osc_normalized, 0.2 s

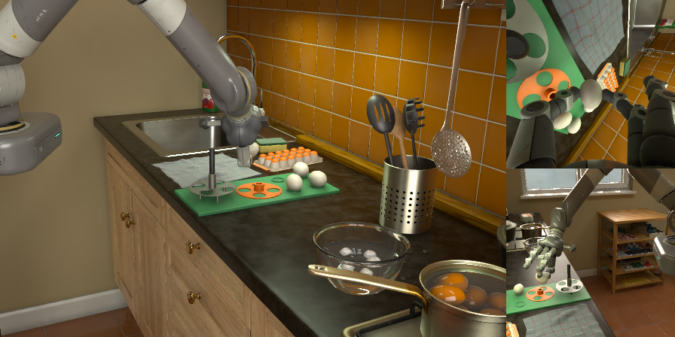R 627 181 118, 14 72 -68, 6 68 73, 37, tips 0 -31 176, 30 99 175, 0 29 177, -30 97 175. Base. Camera 584 -1237 514, 4 95 -30, 100 -4 1

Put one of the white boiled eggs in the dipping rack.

[-0.144, -0.079, 0.014, -0.056, -0.374, 0.201, 0.71, 0.000, 0.000, 0.000, 0.000, 0.000, 0.000, 0.000, 0.000, 0.000, 0.000, 0.000, 0.000, 0.000, 0.000, 0.000]
